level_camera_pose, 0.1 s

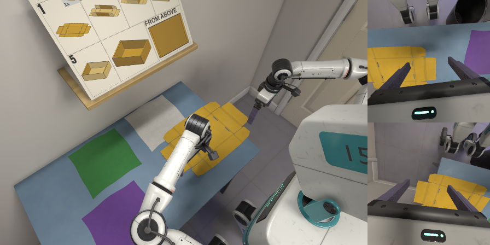R 360 807 584, 0 100 0, -69 0 -73, 128. L 53 813 347, 0 100 0, -69 0 -73, 128. Base. Camera 969, 2 84 54, 100 -2 0
R590702396500600500431500427128 L513703337500600500431500427128 B500500500

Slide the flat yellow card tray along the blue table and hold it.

B542500500
